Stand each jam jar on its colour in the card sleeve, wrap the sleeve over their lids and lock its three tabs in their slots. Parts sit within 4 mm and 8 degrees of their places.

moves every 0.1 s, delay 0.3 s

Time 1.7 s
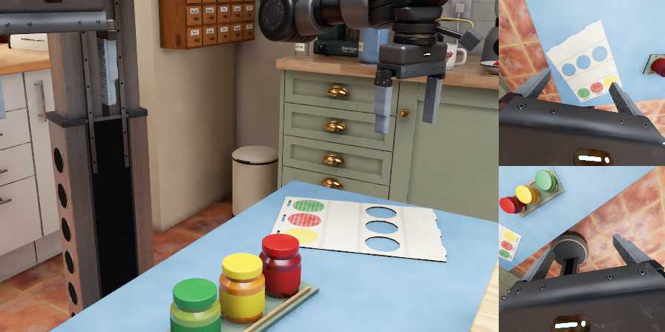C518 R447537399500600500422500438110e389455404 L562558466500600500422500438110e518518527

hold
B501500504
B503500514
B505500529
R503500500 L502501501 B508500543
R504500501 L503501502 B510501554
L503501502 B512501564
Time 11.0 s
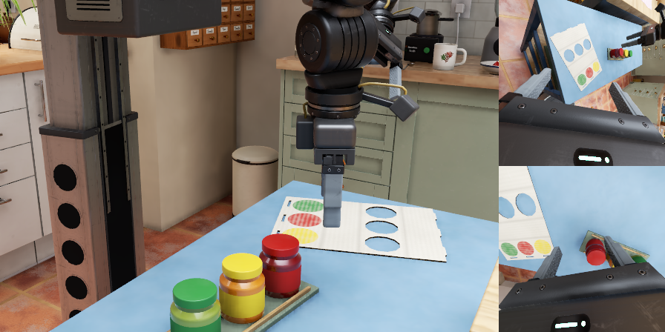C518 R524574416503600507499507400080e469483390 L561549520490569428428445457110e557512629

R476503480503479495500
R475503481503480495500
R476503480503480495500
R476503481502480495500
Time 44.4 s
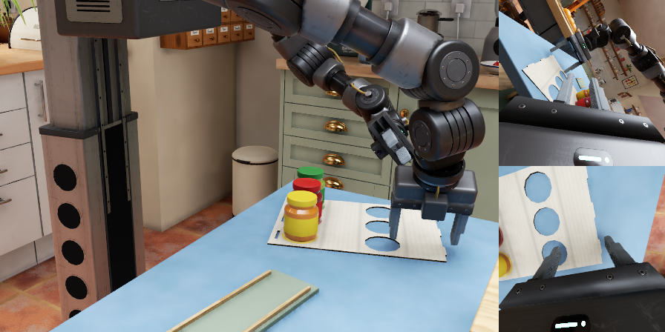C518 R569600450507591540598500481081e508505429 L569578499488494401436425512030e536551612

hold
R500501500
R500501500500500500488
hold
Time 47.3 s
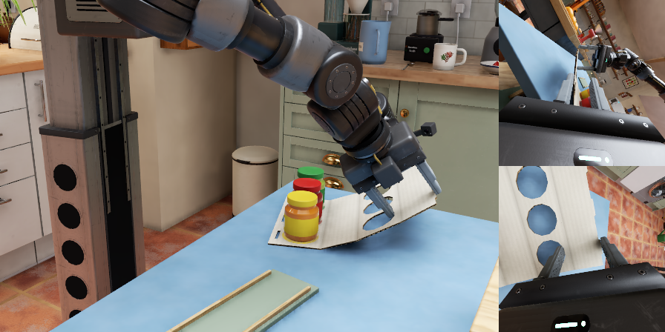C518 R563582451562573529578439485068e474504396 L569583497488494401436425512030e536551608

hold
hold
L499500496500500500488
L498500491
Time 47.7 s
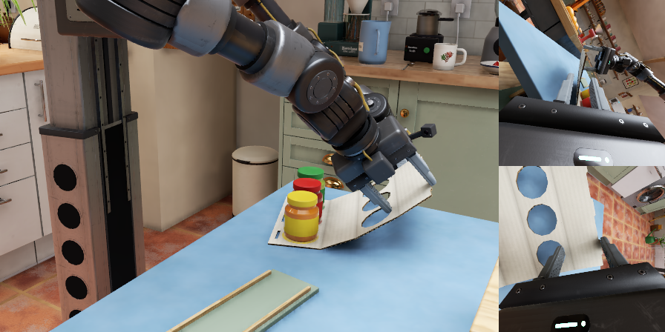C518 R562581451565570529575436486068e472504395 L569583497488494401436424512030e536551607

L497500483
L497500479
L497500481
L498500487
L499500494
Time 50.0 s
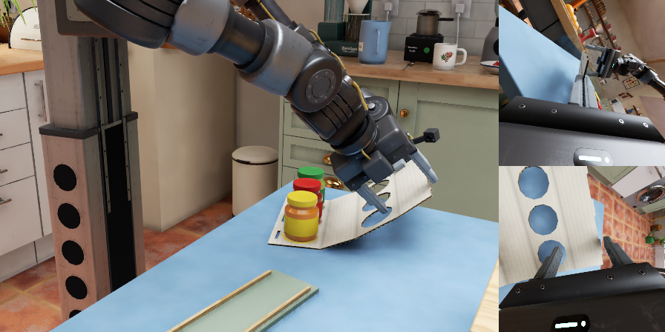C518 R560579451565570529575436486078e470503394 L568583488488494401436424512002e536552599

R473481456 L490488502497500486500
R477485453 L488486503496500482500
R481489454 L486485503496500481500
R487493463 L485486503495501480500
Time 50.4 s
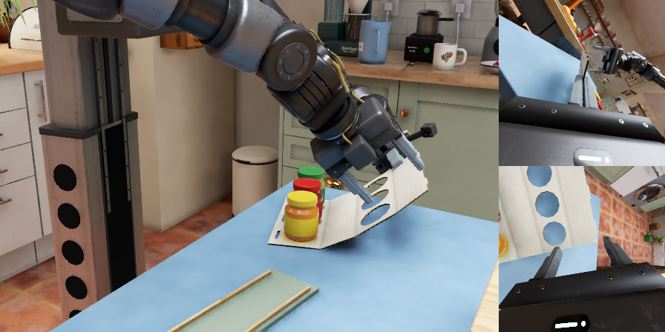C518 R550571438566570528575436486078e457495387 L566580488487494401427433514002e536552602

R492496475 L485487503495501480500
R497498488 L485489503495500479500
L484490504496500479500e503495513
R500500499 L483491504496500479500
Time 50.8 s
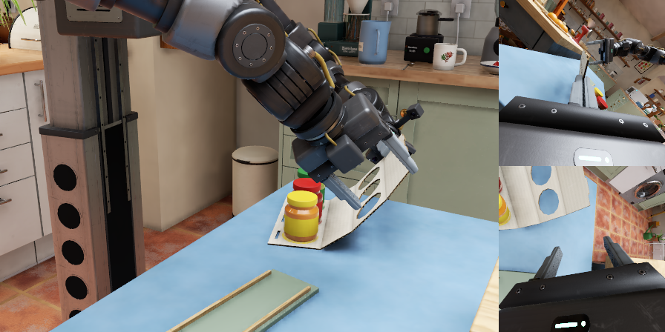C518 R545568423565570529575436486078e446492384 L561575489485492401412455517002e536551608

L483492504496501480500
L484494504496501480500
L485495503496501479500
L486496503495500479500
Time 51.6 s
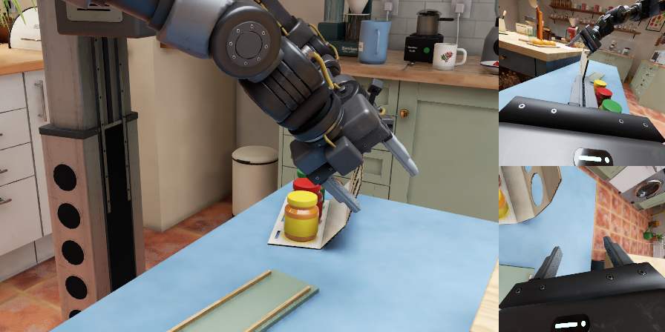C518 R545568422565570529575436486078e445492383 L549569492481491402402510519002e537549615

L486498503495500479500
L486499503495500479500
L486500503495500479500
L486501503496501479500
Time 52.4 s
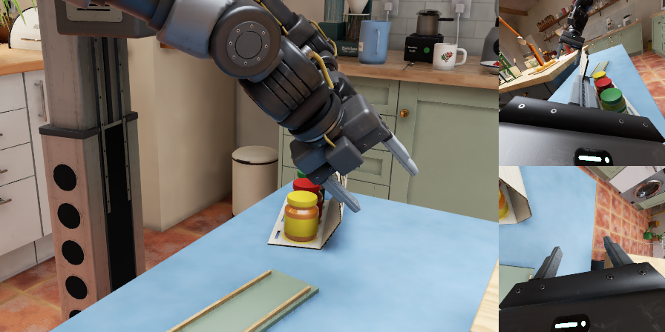C518 R545568422565570529575436486078e445492383 L538568494476493403423562515002e538546619

L488503503495501479500
L488504503496501479500
L488504503496501479500
L488505503496501479500
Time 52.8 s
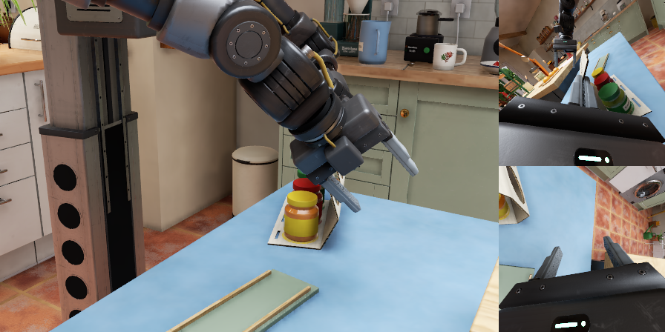C518 R545568422565570529575436486078e445492383 L533569495474495403443581511002e540545620

L489506503495501479500
L489506503495501480500
L489506503495501480500
L489506503496501479500
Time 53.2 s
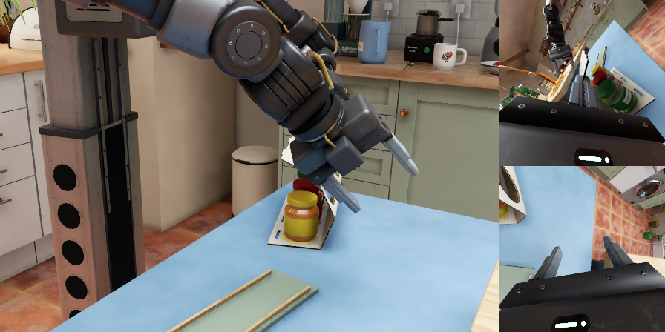C518 R545568422565570529575436486078e445492383 L529571496473497404468595506002e540544621

L490507503496501479500
L491508502496500479500
L491508502495500479500
L492508502496500479500
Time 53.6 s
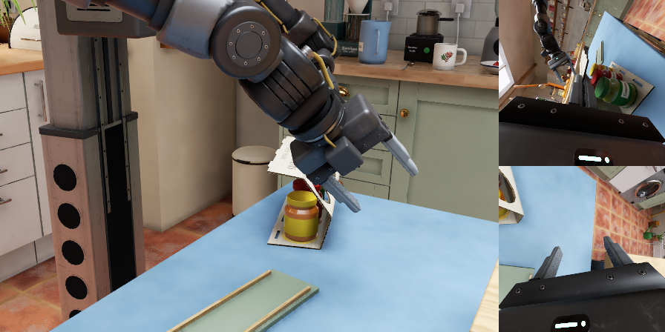C518 R545568422565570529575436486078e445492383 L524574496472500404495600501002e540544621

L492508502496500479500
L493509502496501479500
L493509502496501480500
L494508502496501482500
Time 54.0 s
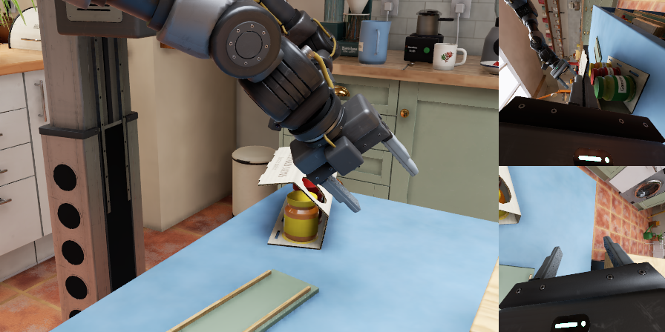C518 R545568422565570529575436486078e445492383 L521577497473502404523597496002e540544621

L495507502497501484500e503499497
L496506501498500488500e503498497
L498504501498500491500
L498502501499500494500
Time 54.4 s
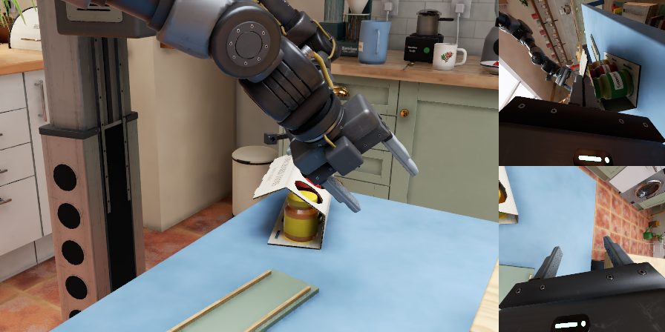C518 R545568422565570529575436486078e445492383 L519580498473504404546588491002e540545620

L500501501
hold
hold
L500501500500501497500
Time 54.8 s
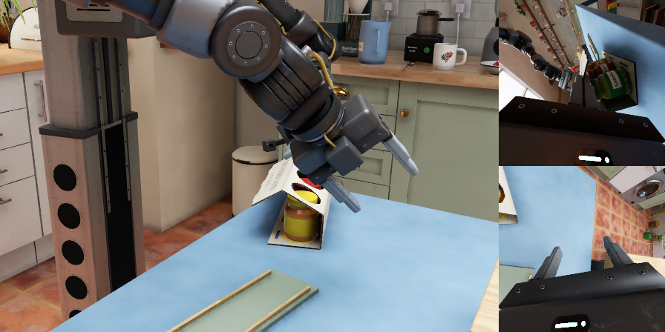C518 R545568422565570529575436486078e445492383 L518581498474505404553584490002e541544620

L500502500499500495500
L499504500498500491500
L499506501498500487500
L499507501497500483500
L498508501496500480500
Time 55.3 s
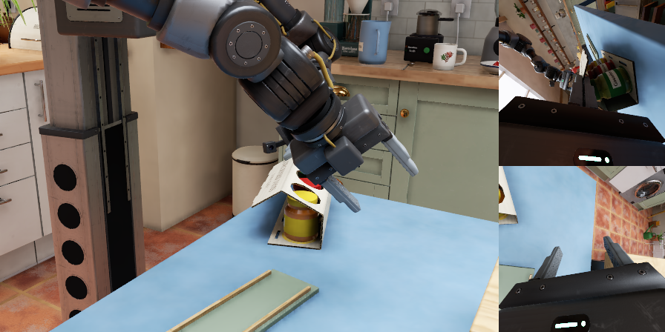C518 R545568422565570529575436486078e445492383 L518582498474505404558580489002e541544619

L499508500496500479500
L500508500496500478500
L500508500496500478500
L501508500496500478500
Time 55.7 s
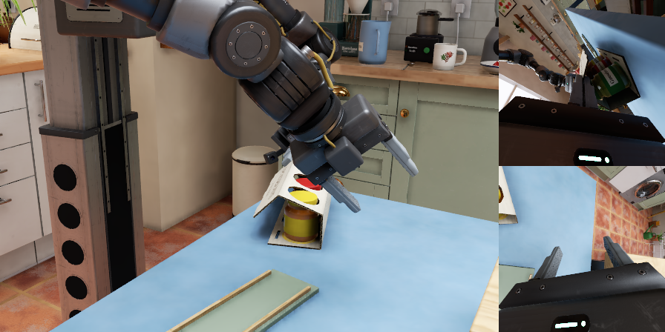C518 R545568422565570529575436486078e445492383 L517585498476507403576563485002e540545618

L501507500496500479500
L502507500496500480500
L502505500497500482500
L502504500497500484500
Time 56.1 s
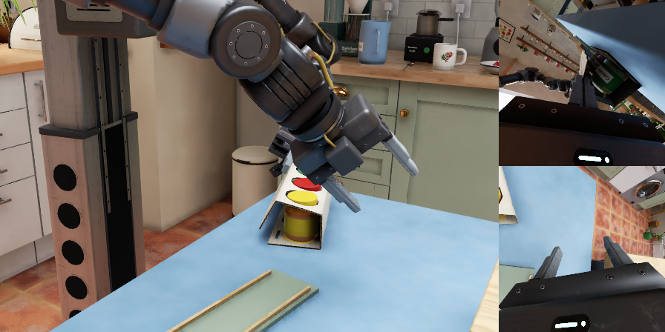C518 R545568422565570529575436486078e445492383 L517588498478508403591538482002e540545617

L502504500497500485500
L502504500497500486500
L502503500498500488500
L502502500498500491500
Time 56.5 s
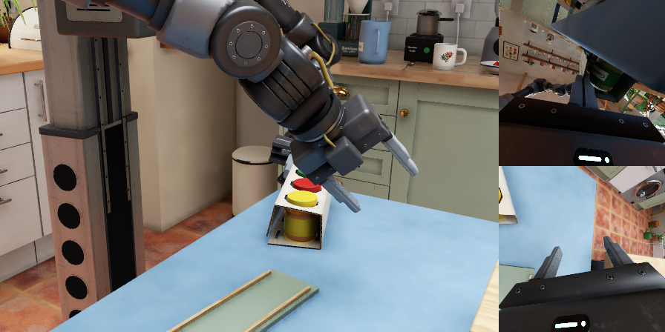C518 R545568422565570529575436486078e445492383 L518590498480509402597515481002e540546616

L501503500499500494500
L501503500499500495500
L501502500500500496500
L501501500500500496500e503498497
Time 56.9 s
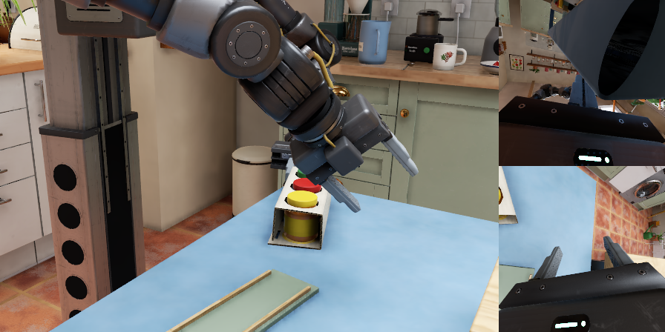C518 R545568422565570529575436486078e445492383 L519591498481509402598502481002e540546615

L501501500e503498497
L502501500
L503501500
L503501500
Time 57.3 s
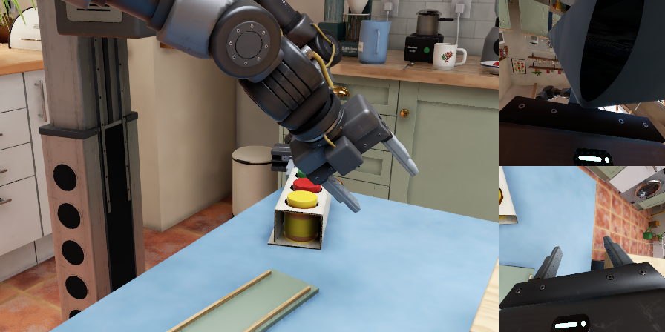C518 R545568422565570529575436486078e445492383 L519592498481509402598498481002e541546615

L502503500
L500504500
hold
L499504500
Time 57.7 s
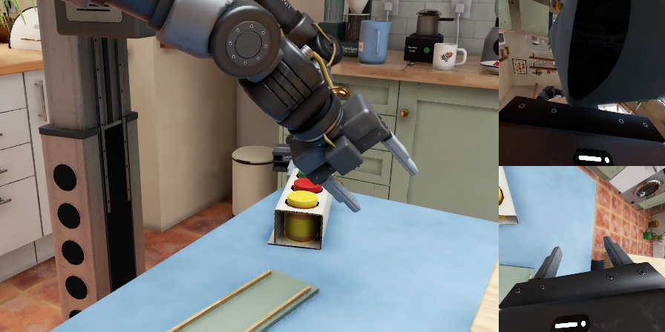C518 R544567422565570529575436486078e445492383 L520592498481509402598498480002e541545614

L500502500
L499501500
hold
hold
L500501500500500500514
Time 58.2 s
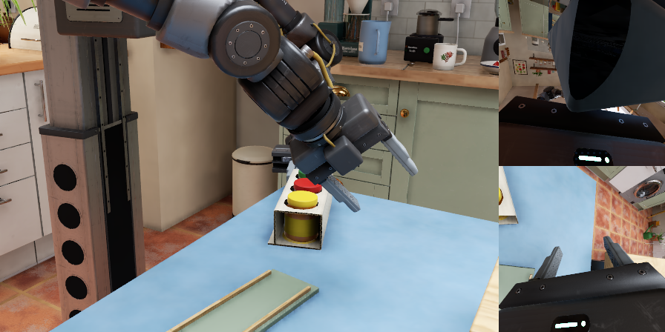C518 R545568422565570529575436486078e445492383 L519592498481509402598497481002e541546614

L500500500500500500510
hold
L500500502
L502500508
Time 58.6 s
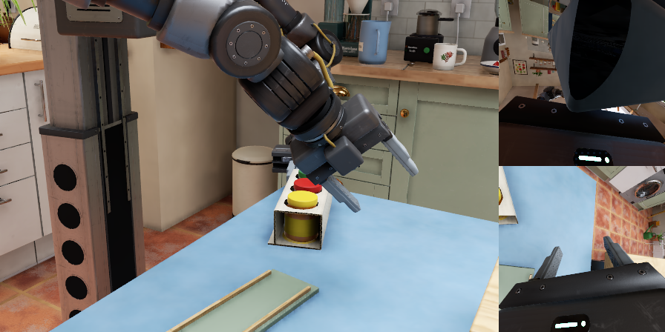C518 R545568422565570529575436486078e445492383 L519592498481509402598497480006e541546614

L503499516
L506495527
L507489536
L509480541
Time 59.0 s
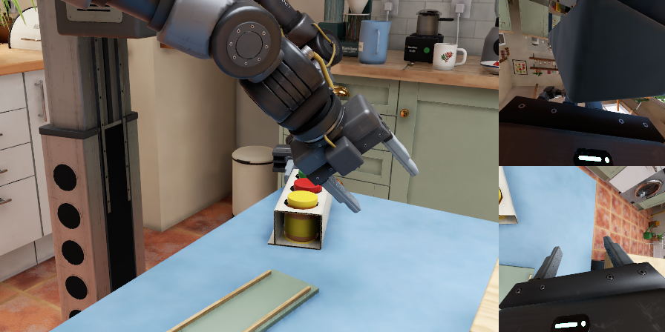C518 R545568422565570529575436486078e445492383 L520592500481509402598497481012e541545617

L508474540500500500540
L507475531500500500540
L504483521500501500540
L503491510500501500531
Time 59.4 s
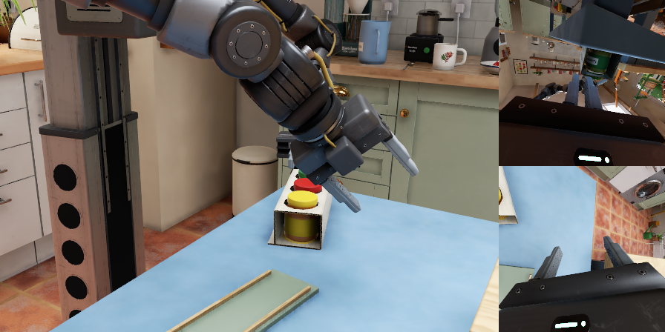C518 R545568422565570529575436486078e445492383 L523586515481509402598497481014e542537631

hold
hold
hold
hold
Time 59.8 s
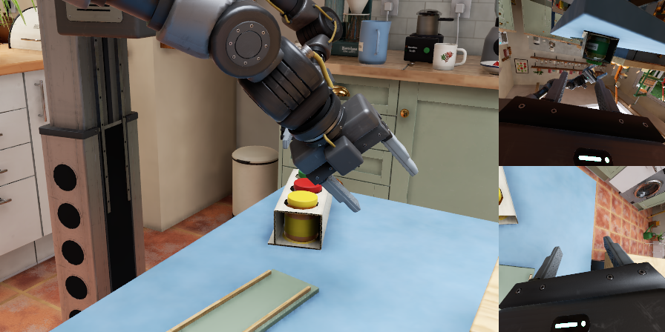C518 R545568422565570529575436486078e445492383 L524581521481510402598497480052e543532637

hold
hold
hold
hold
hold
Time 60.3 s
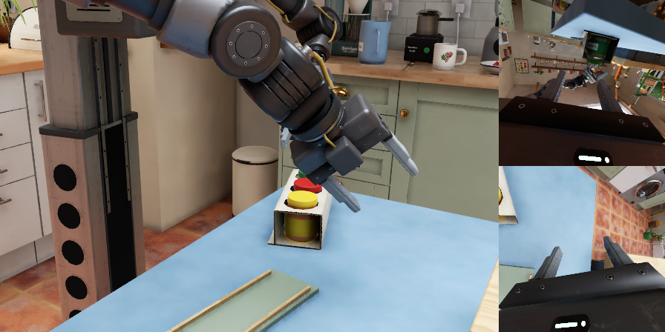C518 R545568422565570529575436486078e445492383 L524581521481510402598497480060e543532637

hold
hold
hold
hold
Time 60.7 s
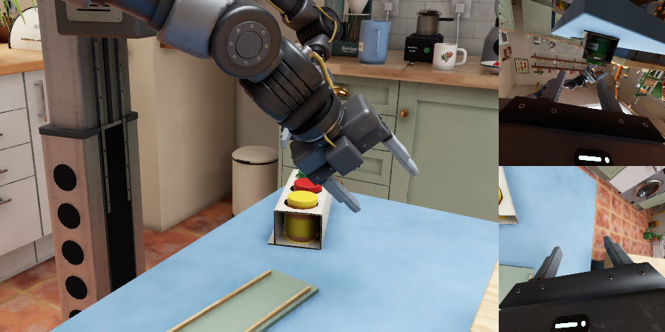C518 R545568422565570529575436486078e445492383 L524581521481510402598497480060e543532637

hold
hold
hold
hold
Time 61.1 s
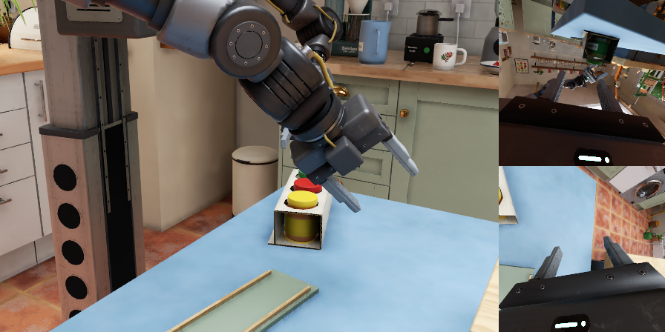C518 R545568422565570529575436486078e445492383 L524581521481510402598497480060e543532637

done
